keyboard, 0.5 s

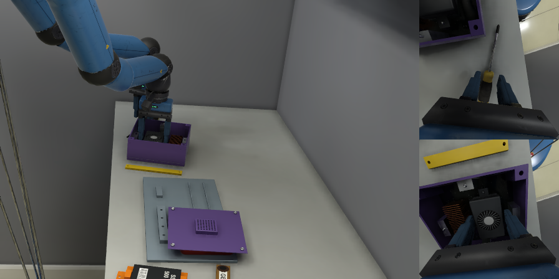R -96 687 1559, 0 100 0, -100 0 5, 66. L -144 686 1732, 0 100 0, -92 0 38, 38. Base. Camera 735, 4 40 92, 99 -11 0

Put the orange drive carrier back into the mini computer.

R> d2 r30 s8
